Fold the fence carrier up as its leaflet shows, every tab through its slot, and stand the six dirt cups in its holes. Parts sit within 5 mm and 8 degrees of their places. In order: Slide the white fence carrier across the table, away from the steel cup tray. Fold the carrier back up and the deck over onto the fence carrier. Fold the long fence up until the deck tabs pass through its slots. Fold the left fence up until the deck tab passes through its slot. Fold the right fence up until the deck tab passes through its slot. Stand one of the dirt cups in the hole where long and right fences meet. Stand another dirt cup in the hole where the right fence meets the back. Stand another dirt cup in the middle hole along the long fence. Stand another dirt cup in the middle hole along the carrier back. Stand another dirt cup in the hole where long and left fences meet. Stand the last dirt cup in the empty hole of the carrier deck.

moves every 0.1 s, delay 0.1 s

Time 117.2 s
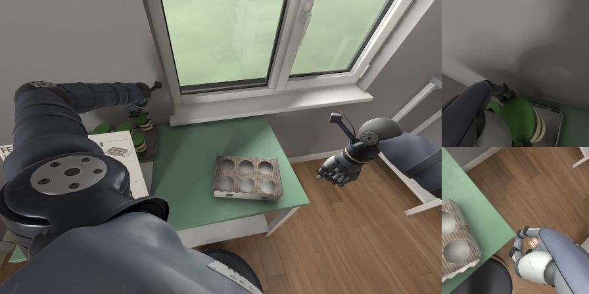C552 R580628310441576475570564530000t533578595i529609621m505540564r490537559l478538554e620569239 L407645409500600500584500445065t516491624i523412625m506412625r490460561l479461555e404562327 E536552

L553468494500519500500
L560478490500522500500t500485499i500505500m500509499r500499498l500500498
L561484485500522499500
L558490476499521499500
L557494469499521500500r499499499l500499499
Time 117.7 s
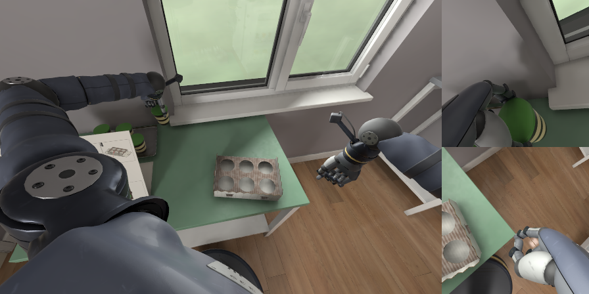C552 R580628310441576475570564530000t533578595i529609621m505540564r490537559l478538554e620569239 L436631403500600500559500419065t516491624i524412625m506412625r491460558l479461553e400558324 E536552

L555497465500520500500
L555499464500519499500
L554499464500519499500r500499499l500499499
L554499464499520500500e509502510
L554499464499520500500
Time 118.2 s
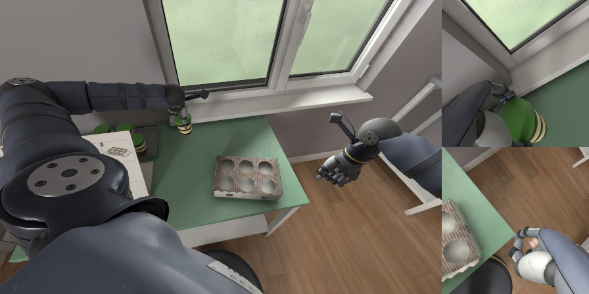C552 R580628310441576475570564530000t533578595i529609621m505540564r490537559l478538554e620569239 L465630384500600501525501403065t516491624i524412625m506412625r490458557l478459551e401559325 E536552

L555498464500519500500r500498499
L554500463499519500500
L554499464499519499500
L554499464500519499500e528508519
L554499464500520500500
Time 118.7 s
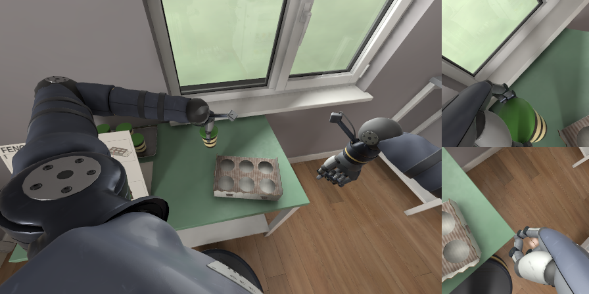C552 R580627310441576475570564530000t533578595i529609621m505540564r490537559l478538554e620569239 L494629364500600500490500401065t516491624i524412625m506412625r490457556l478459551e411563333 E536552

L554498464500520500500
L554499463500519500500
L554499463500519500500e544509518
L554498463499519499500e547508515
L554498464499519499500e549508512
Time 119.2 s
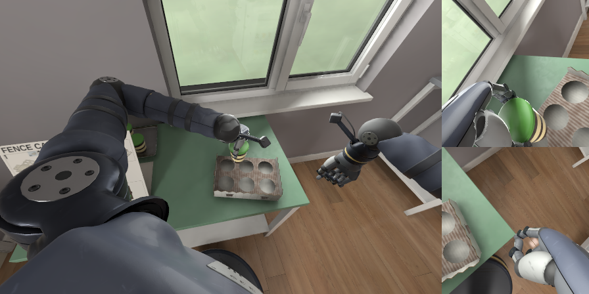C552 R580628310441576475570564530000t533578595i529609621m505540564r490537559l478538554e620569239 L523629344500600500455500411065t516491624i524412625m506412625r490457556l478459551e431569343 E536552

L553499464500519500500e549507510
L549500467500518500500e547506506
L543502471500516499500e541506502
L529508480500511499500
L515512489500506499500
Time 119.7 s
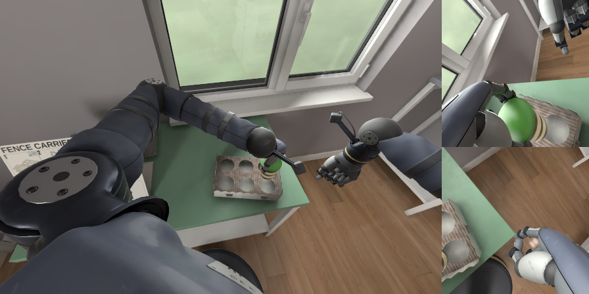C552 R580628310441576475570564530000t533578595i529609621m505540564r490537559l478538554e620569239 L548630327500600500429500430065t516491624i524412625m506412625r490457556l478459551e457572347 E536552

L505510496
hold
L500499500500500500500
hold
L500499500
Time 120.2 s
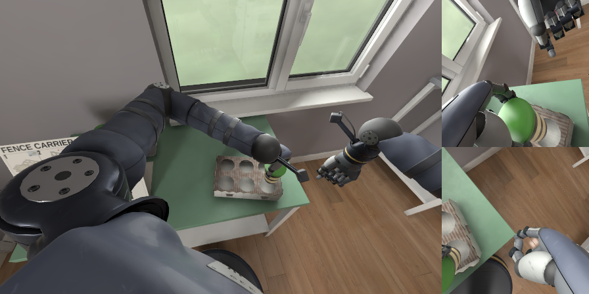C552 R580627310441576475570564530000t533578595i529609621m505540564r490537559l478538554e620569239 L551633325500600500426500432065t516491624i524412625m506412625r490457556l478459551e461575346 E536552

L499501500
L499510500
L499522500
L499533499
L499537499e501517494
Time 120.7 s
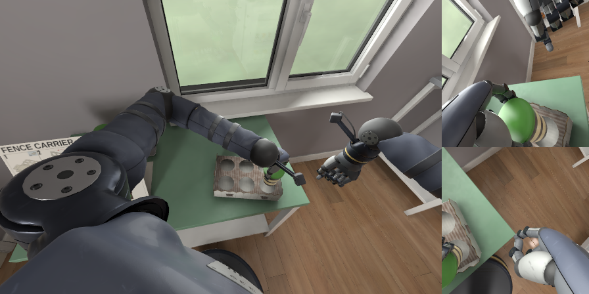C552 R580627310441576475570564530000t533578595i529609621m505540564r490537559l478538554e620569239 L551639325500600500427500432065t516491624i524412625m506412625r490457556l478459551e461577345 E536552

L499535499e502514495
L500529500
L500520500t499486499i499506500m501510498l500499500
L500513500
L500507499
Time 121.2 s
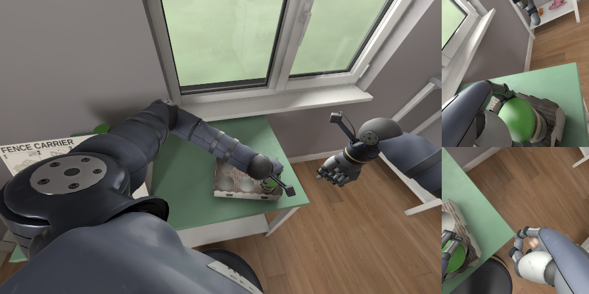C552 R580628310441576475570564530000t533578595i529609621m505540564r490537559l478538554e620569239 L550655325500600500426500432065t515492624i524412625m506412625r490457556l478458551e461585343 E536552

L500504500
L500501500
hold
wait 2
L500500500t501489500i499504501m500507500
Lt500496500i500501500m500502500
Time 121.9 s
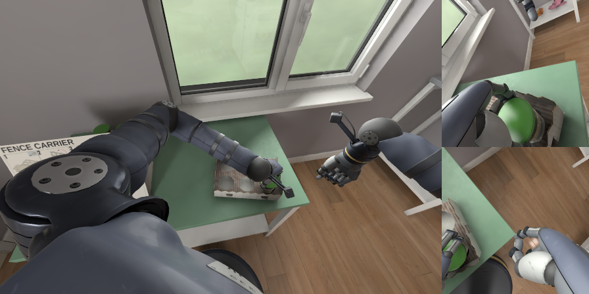C552 R580627310441576475570564530000t533578595i529609621m505540564r490537559l478538554e620569239 L550657325500600500426500432065t515492624i524412625m506412625r490456556l478458551e461587342 E536552

Lt500501500i500499500m500499500
Lt500502500i500498500m500498500
Lt500503500i500497500m500497500
Lt500504500i500496500m500496500
Lt500510500i500493500m500493500r500502504l501502503
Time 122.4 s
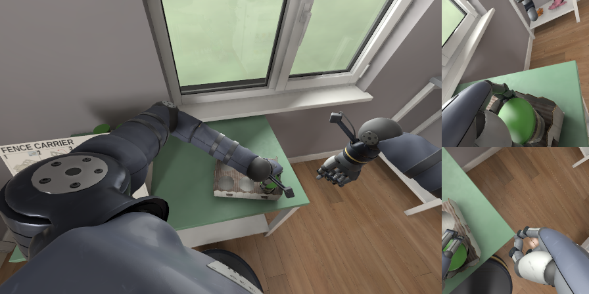C552 R580627310441576475570564530000t533578595i529609621m505540564r490537559l478538554e620569239 L551657325500600500426500432070t515494624i524409625m506409625r490456556l478458551e461587342 E536552

Li500495500m500496500r500501503l500501503
Lt500505500r500502506l500501504
Lr500501503l500501502
Lt500499500r500503504l501503504
L500499500r500502503l501502503
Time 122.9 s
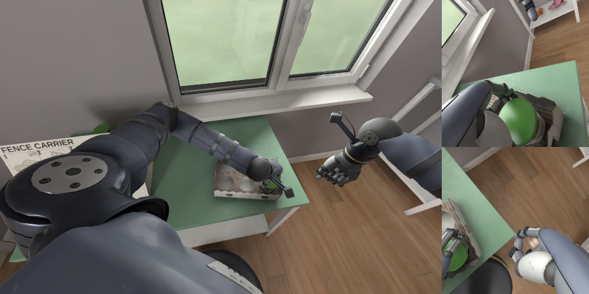C552 R580627310441576475570564530000t533578595i529609621m505540564r490537559l478538554e620569239 L551657325500600500426500432085t515504624i524403625m506404625r490459561l478460555e461587342 E536552

Lr500501503l501501503
L500497500
L499494500r500499502
L499486500l500499501
L500481499
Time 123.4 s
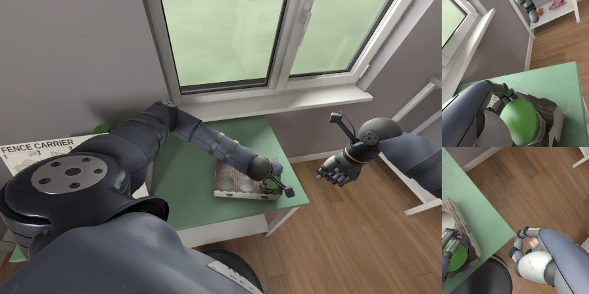C552 R580627310441576475570564530000t533578595i529609621m505540564r490537559l478538554e620569239 L550656325500600500426500432084t515503624i524403625m506404625r490460565l479462559e461586342 E536552

L500486499
L500495500
L500499500
hold
L499497500t500504500i500496500m500496500
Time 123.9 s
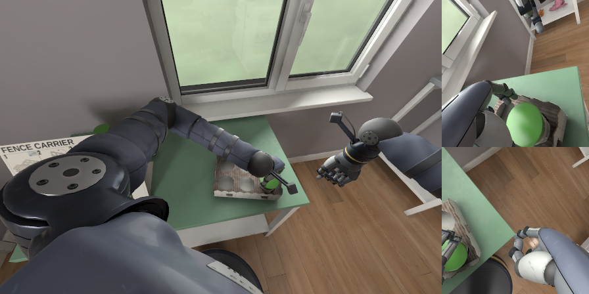C552 R580627310441576475570564530000t533578595i529609621m505540564r490537559l478538554e620569239 L550650325500600500427500432084t515503624i524403625m506404625r490460566l479461559e461584343 E536552

L497486502500498500500t500507500m500493500e498491503
L491475505500494500500i500495500e494486505
L473477514500483500500e481488504
L454486523500472500500e469495500
L445493529500466500500e464496498
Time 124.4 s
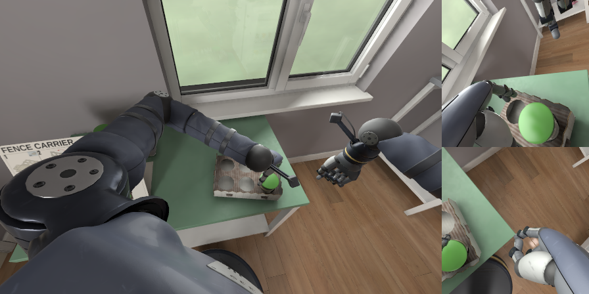C552 R580628310441576475570565530000t533578595i529609621m505540564r490537559l478538554e620569239 L545643328500600500435500424096t515509624i524397625m506397625r490460566l479461559e457580345 E536552

L443497530500465500500
L443499529500465501500
L444500529500465501500
L444500530500465501500e468493493
L443500530500465501500e469491492
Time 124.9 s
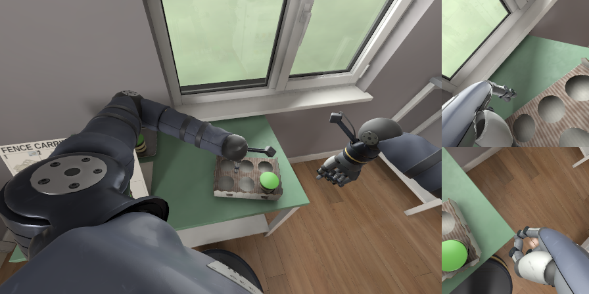C552 R580628310441576475570564530000t533578595i529609621m505540564r490537559l478538554e620569239 L516640344501600500493500400096t515510624i524397625m506397625r490460566l479461559e437578342 E536552

L443499530500465501500e470490491
L443499529500465501500e472491490
L444499530500465500500e474489490
L444499529500465500500e477489490
L444498530500465501500e480489491
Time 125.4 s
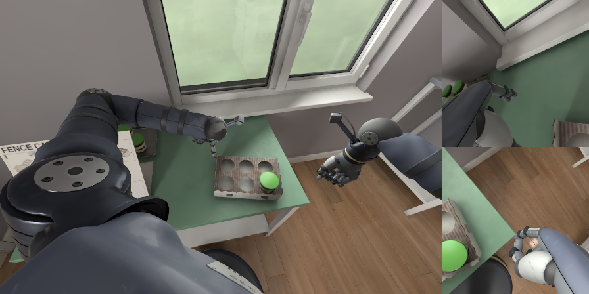C552 R580628310441576475570564530000t533578595i529609621m505540564r490537559l478538554e620569239 L486640360501600500555500416096t515510624i524397625m506397625r490460566l479461559e421573337 E536552

L444499529500466501500
L445498530500466500500
L444498529500465500500
L443499528500465501500
L443500525500465501500
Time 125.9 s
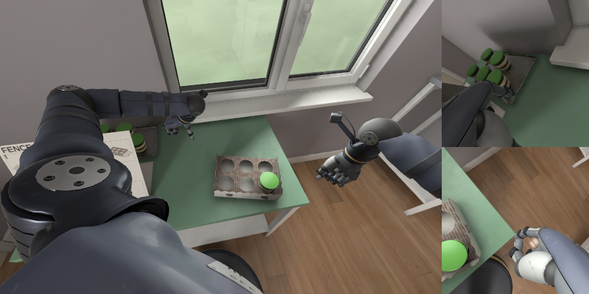C552 R580628310441576475570564530000t533578595i529609621m505540564r490537559l478538554e620569239 L456639377501600500594499467096t515510624i524397625m506397625r490460566l479461559e412568333 E536552

L441500518500465500500
L439501510500465500500
L438502500500466501500
L439504492500467501500
L444506489500470500500
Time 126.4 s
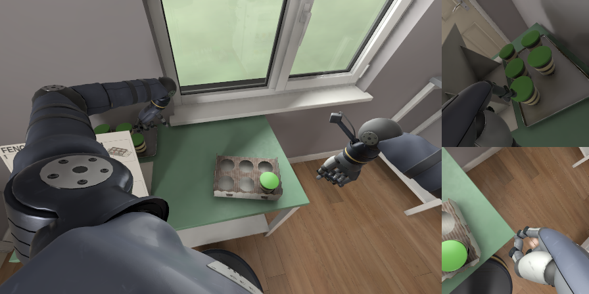C552 R580628310441576475570564530000t533578595i529609621m505540564r490537559l478538554e620569239 L424640385500600500595500531096t515510624i524397625m506397625r490460566l479461559e407566330 E536552

L452508490500474500500
L468512493500483500500
L484516496500492500500
L495512498500497501500
hold
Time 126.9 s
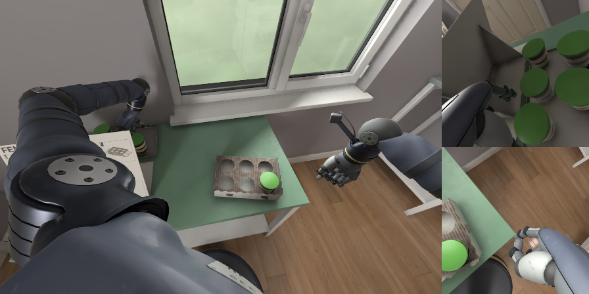C552 R580628310441577475570564530000t533578595i529609621m505540564r490537559l478538554e620569239 L403646381501600500576500565096t515510624i524397625m506397625r490460566l479461559e404566327 E536552

hold
hold
L499503501500492500500t500489501i500507500m500508500e506501505
L499508502500486500500t500486501i500511500m500512500
L500513502500490500500t500487500i500510499m500512500
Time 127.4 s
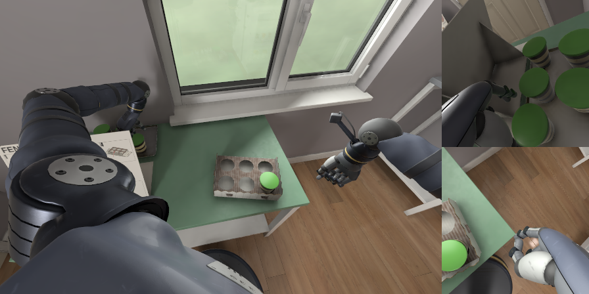C552 R580628310441577475570564530000t533578595i529609621m505540564r490537559l478538554e620569239 L402647381500600500572500569094t515507624i524399626m506398625r490460566l479461559e405567328 E536552

L500518500500496500500t500491500i500510500m500512500
L500518499t500490500i500512500m500512500
L500515499t500496500i500503500m500502500
L501512501t501489500i499504500m500503500r500500498l500500498
L501508502t501487500r500500497
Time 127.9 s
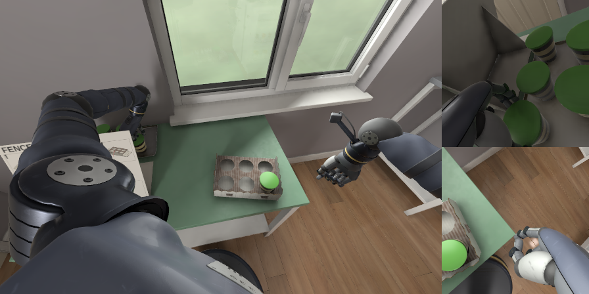C552 R580627310441577475570564530000t533578595i529609621m505540564r490537559l478538554e620569240 L401654381500600500565500576070t515497624i525411625m506412625r490460566l479461559e409571331 E536552

Lt501487500i499506500m500504499l501500497
Lt501488499i499508500m500506499r500500497
Lt501487499i499509500m500507499r500500497l501499498
L500498499t501486499i499509500l500500498
L500489500t501485499i500509500r500500497l500500498
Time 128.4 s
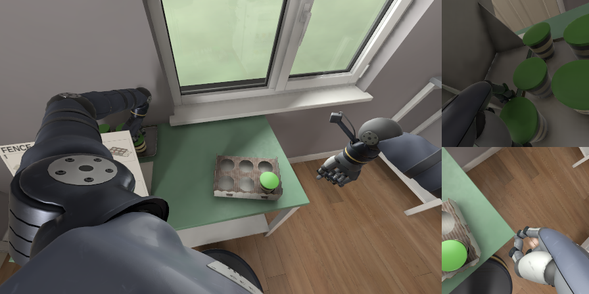C552 R580627310441576475570564530000t533578595i529609621m505540564r490537559l478538554e620569239 L402656381500600500565500576066t515493624i524411625m506413625r490460562l479460556e410572331 E536552

L502477500500501500500
L511461502500506500500r500499497l500499498
L524452504500513500500
L540458508500522500500
L554471511500529500500r499499498l500499498
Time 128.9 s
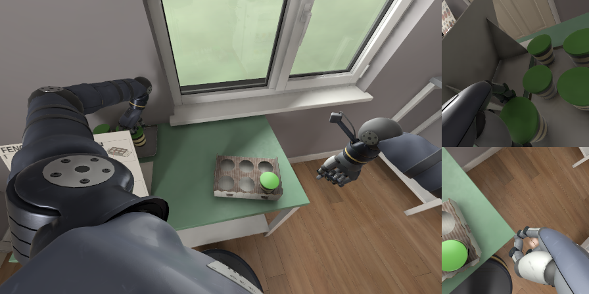C552 R580627310441576475570564530000t533578595i529609621m505540564r490537559l478538554e620569239 L407642382500600500572500569065t515492624i524411625m506413625r490459558l479460553e406565329 E536552

L561480511500533500500
L562483508500535500500
L563487499500537500500t502485500r500498499
L563492491500538500500e511501508
L562496485500539500500e511500508
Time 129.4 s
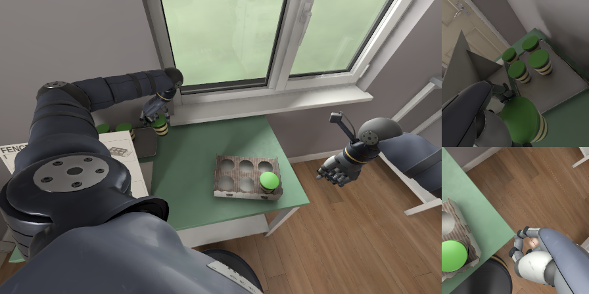C552 R580628310441576475570564530000t533578595i529609621m505540564r490537559l478538554e620569239 L438630385500600500599500515065t515492624i524411625m506413625r490458556l478459551e410565332 E536552

L562498482500539499500
L562499480500539499500
L562499479500539500500
L562499479500539500500
L561498479500539499500
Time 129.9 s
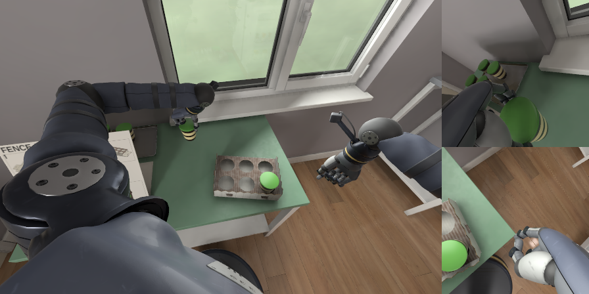C552 R580627310441576475570564530000t533578595i529609621m505540564r490537559l478538554e620569239 L471629375500600500583500445066t515493624i524411625m506413625r490457556l478459551e418568337 E536552

L561498480500539499500e521503510
L561499480500539500500e525502511
L562499480500539500500e525504510
L562498479500539499500e526503509
L561498479500539499500e526502508
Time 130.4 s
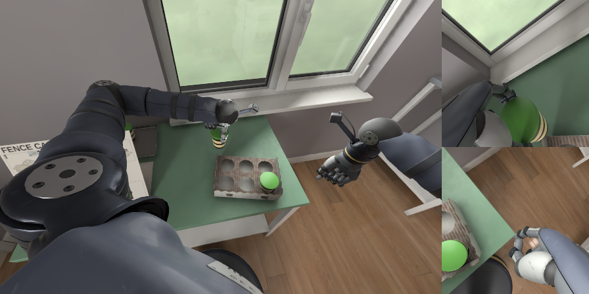C552 R580628310441576475570564530000t533578595i529609621m505540564r490537559l478538554e620569239 L504629364499600500525500403066t516493625i524411625m506413625r490457556l478459551e431571342 E536552

L561498480500539499500e527503507
L561499480499539500500e529502507
L561499481500538499500t500485499e531501506
L557499483500535499500e529499505
L549502484500531499500e526501503
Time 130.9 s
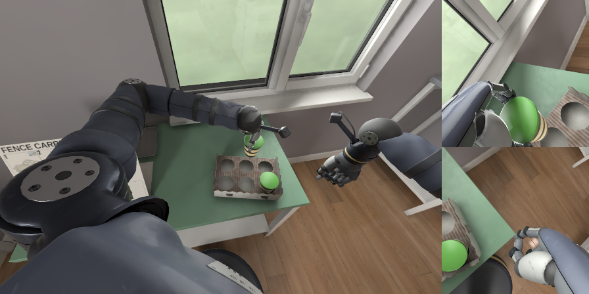C552 R580628310441576475570564530000t533578595i529609621m505540564r490537559l478538554e620569239 L537629353499600500454500411066t515493624i524411625m506413625r490457556l478459551e447572346 E536552

L533508489500522499500e518503501
L518513494499512499500e510504500
L507510499e505505499
Le501504499
hold
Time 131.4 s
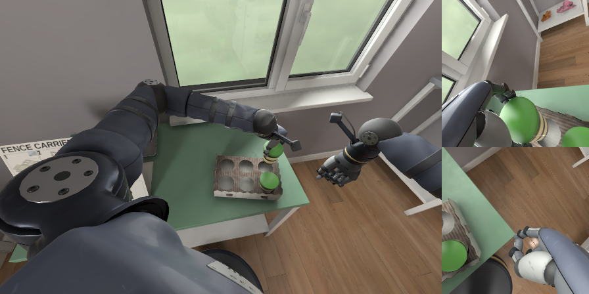C552 R580628310441576475570564530000t533578595i529609621m505540564r490537559l478538554e620569239 L553633347499600500426499432065t515493624i524411625m506413625r490457556l478459551e456573346 E536552

L499499500
hold
hold
L499510499
L498523499
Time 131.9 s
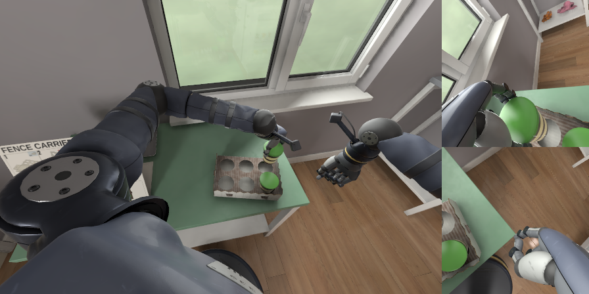C552 R580628310441576475570564530000t533578595i529609621m505540564r490537559l478538554e620569239 L553633347500600500427500432065t515493624i524411625m506413625r490457556l478459551e456574346 E536552

L498533499
L500537500e503517495
L500535499e504514496
L500529499
L500520500
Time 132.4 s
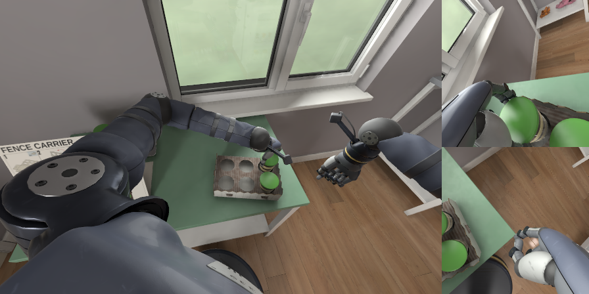C552 R580627310441576475570564530000t533578595i529609621m505540564r490537559l478538554e620569239 L552651347500600500427500432065t515493624i524411625m506413625r490457556l478459551e457581344 E536552

L500513500
L500507499
L500504499
hold
hold
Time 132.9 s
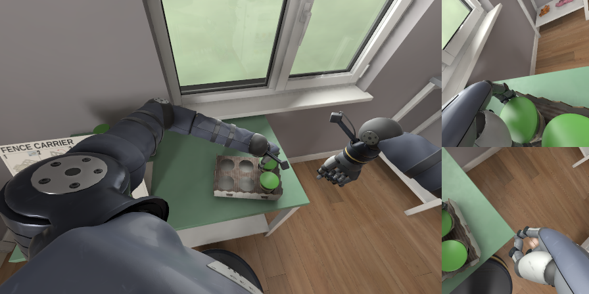C552 R580627310441576475570564530000t533578595i529609621m505540564r490537559l478538554e620569239 L552657347500600500427500432065t515493624i524411625m506413625r490457556l478459551e458585343 E536552

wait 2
Lt501489500i499507501m500505500
Lt500496500i500502500m500502500
Lt500501500i500499500m500499500
Lt500502500i500498500m500498500
Lt500503500i500497500m500497500
Lt500504500i500496500m500496500
Lt500508500i500494500m500493500r500502504l500500503
Li499496500l500501503
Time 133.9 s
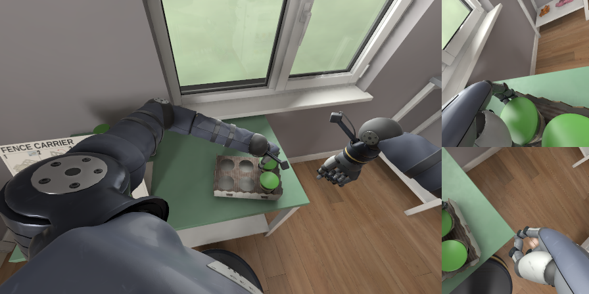C552 R580627310441576475570564530000t533578595i529609621m505540564r490537559l478538554e620569239 L553656347500600500427500432075t515497624i524406625m506409625r490457556l478459551e458585343 E536552

Lr500502507l501502506
Lr500500504l500501504
Lr500500504l500500503
Lr500500502l500500502
L500499500r500500502
L500497500r500500502
